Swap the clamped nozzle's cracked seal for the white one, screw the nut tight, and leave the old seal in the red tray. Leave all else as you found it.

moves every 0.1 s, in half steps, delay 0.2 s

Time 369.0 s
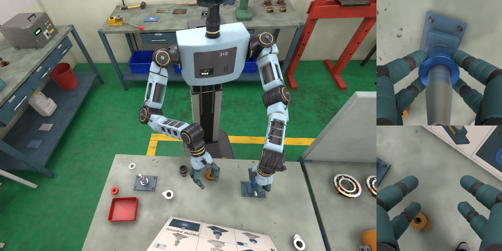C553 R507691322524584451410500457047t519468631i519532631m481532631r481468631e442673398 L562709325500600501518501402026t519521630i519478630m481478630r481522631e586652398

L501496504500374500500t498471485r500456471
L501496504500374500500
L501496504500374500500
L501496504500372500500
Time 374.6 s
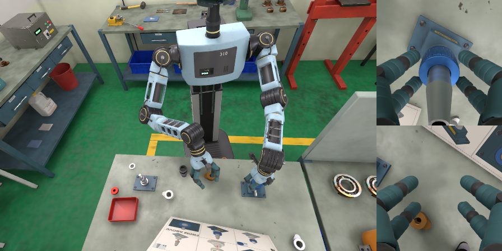C553 R507691322524584451410500456047t519468631i519532631m481532631r481468631e442673398 L562708325500600500596500528043t519530631i519470631m481470631r481530631e584654399

L500498503500626500500
L500498503500626500500
L501498504500626500500
L501498504500626500500
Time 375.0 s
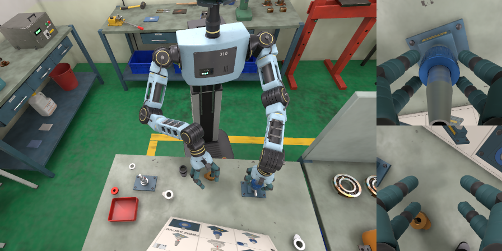C553 R507691322524584451410500456047t519468631i519532631m481532631r481468631e442673398 L562708325500600500587500451043t519530631i519470631m481470631r481530631e585653398

L501498504499626499500
L500498503499620499500t500495500i500506500m500504501r500495500
L500498503500588500500
L501498504500550500500t500495500i500506500m500505500r500495500
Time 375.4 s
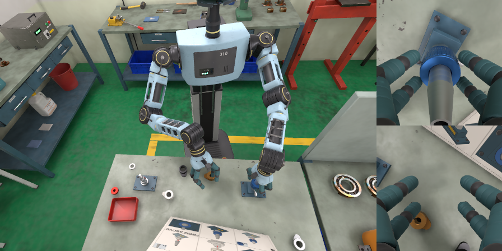C553 R507691322524584451410500456047t519468631i519532631m481532631r481468631e442673398 L562708325500600501534501406043t519530631i519470631m481470631r481530631e586652398

Lt500495500i500506500m500505500r500495500
Lt500499500i500506500m500506500r500499500
Li500501500m500505500
L500500503500492500500t500492497i500511496m500510497r500489497
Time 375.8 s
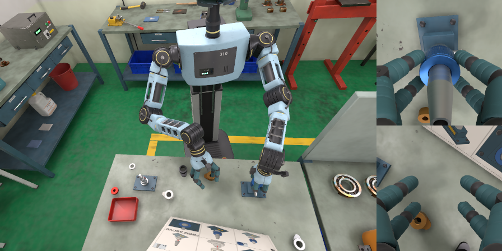C553 R507691322524584451410500456047t519468631i519532631m481532631r481468631e442673398 L562708325500600500484500401032t519524631i519476632m481475631r481525631e587651398

L500500503500458500500t500479492i500529487m500527488r500470488
L500498503499416501500t500469485i500541475m500540476r500457476e497498497
L500498503499388501500t500476490i500535482m500534483r500465483
L501496504499380501500t499474489i500538478m500537480r500462480
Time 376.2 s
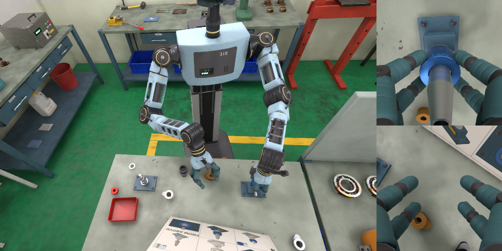C553 R507691322524584451410500457047t519468631i519532631m481532631r481468631e442673398 L562708325500600500492500400028t519523630i519479631m481478631r481524631e586651398

L501496504500378500500t499472487i500542474m500540476r500459476
L501496504500378500500t499469484i500545469m500544471r500455471
L501496504500376500500
L501496504499376501500
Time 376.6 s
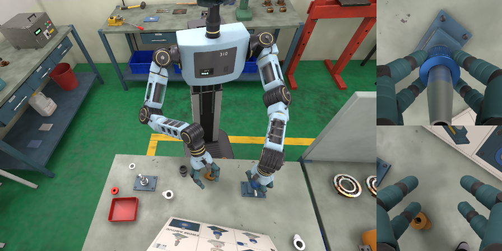C553 R507691322524584451410500457047t519468631i519532631m481532631r481468631e442673398 L562708325500600500560500420026t519521630i519479631m481479631r481522631e586652398

L501496504499376501500t499470485i500545470
L501496504500378500500
L501496504500378500500
L501496504500378500500
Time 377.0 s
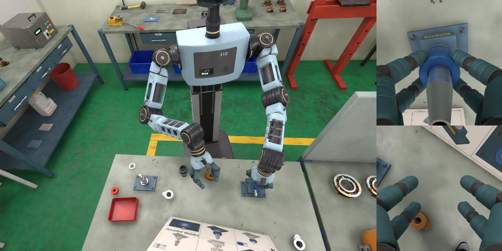C553 R507691322524584451410500457047t519468631i519532631m481532631r481468631e442673398 L562708325500600500599500486026t520521630i519479631m481479631r481522630e585654399

L501496504500378500500
L501496504500378500500
L501496504500378500500
L503496506499378501500
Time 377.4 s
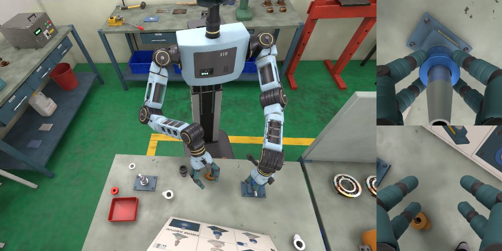C553 R507691322524584451410500457047t519468631i519532631m481532631r481468631e442673398 L562708325500600500586500552026t520521630i519479631m481479631r481522630e583655399

L503496506499376501500
L501496504500376500500e492496500
L501496504500378500500
L501496504500378500500
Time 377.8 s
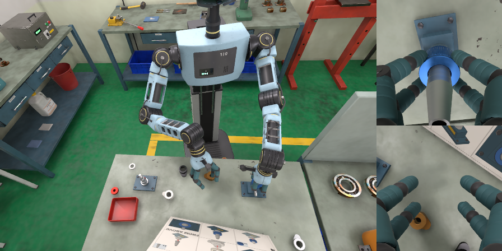C553 R507691322524584451410500457047t519468631i519532631m481532631r481468631e442673398 L562708325500600500515500599026t520521630i519479631m481479631r481522630e581657400

L501494504499378501500
L501494504499378501500
L501492504500378500500
L501492504500376500500
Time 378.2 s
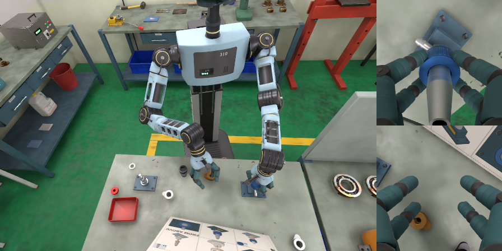C553 R507691322524584451410500457047t519468631i519532631m481532631r481468631e442673398 L562708325500600500441500581026t520521630i519479631m481479631r481522630e579657400

L500490506500376500500
L500490506497384500500
L503496506499422499500
L501500504500462500500
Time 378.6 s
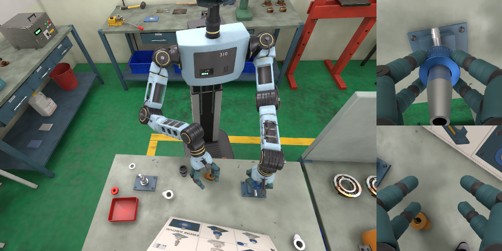C553 R507691322524584451410500457047t519468631i519532631m481532631r481468631e442673398 L562707325500600501401500516026t520521630i519479631m481479631r481522630e577658400

hold
Lt499473488i501543473m501541474r501458474
Lt499478491i501536480m501535481r501465481
Lt499479492i501535481m501533482r501466483
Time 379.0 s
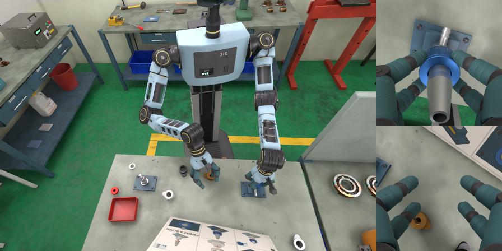C553 R507691322524584451410500456047t519468631i519532631m481532631r481468631e442673398 L562707325500600500402500481026t520521630i519479631m481479631r481522630e576658400

L501500504i501535481m501533482r501466483
L500502503t499484495i501527488m501526489r501473489
L500502503t500494498i500510497m500509497r500490497
Lt500501500i500499500m500499500r500501500
L501498504t500503500i500497500m500497500r500503500
Lt500504500i500496500m500496500r500505500
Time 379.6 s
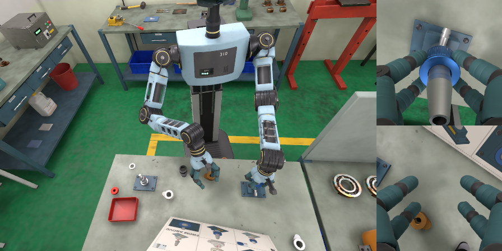C553 R507691322524584451410500457047t519468631i519532631m481532631r481468631e442673398 L562708325500600500402500481027t520522630i519478631m481478631r481523631e575658400

Lt499508500i500492500m500492500r500507500
Lt499508501i500491500m500492500
Lt499504501i500495500m500495500
L501498504497500500500m500498500r500501500
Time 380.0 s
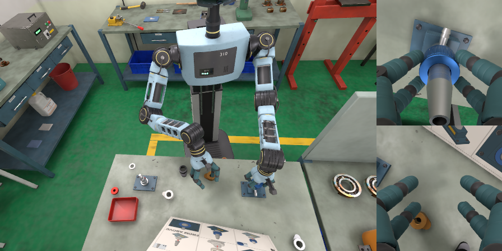C553 R507691322524584451410500456047t519468631i519532631m481532631r481468631e442673398 L562708325500600500402500481037t520527630i519473631m481473631r481528631e575658400

L501490504493502498500
L501482504487506498500
L500474503479510498500
L500472503472512499500t500496500i500505500m500504500r500496500
